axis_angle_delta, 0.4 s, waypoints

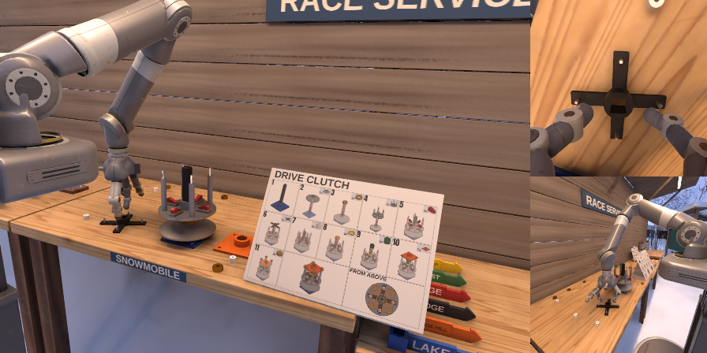R 425 208 60, 0 0 -100, 82 57 0, 61, tips 0 -43 176, 30 123 158, 0 42 178, -30 123 159. Base. Camera -293 -740 496, 84 48 -27, 50 -86 5

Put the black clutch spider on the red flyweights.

position: 0.1 0.0 -2.0; gripper: 4.6; thumb: 0.0 0.8 0.0; index: 0.0 0.1 -0.2; middle: 0.0 -0.8 0.0; ring: 0.0 0.2 -0.2
base: 0.0 0.0 0.0
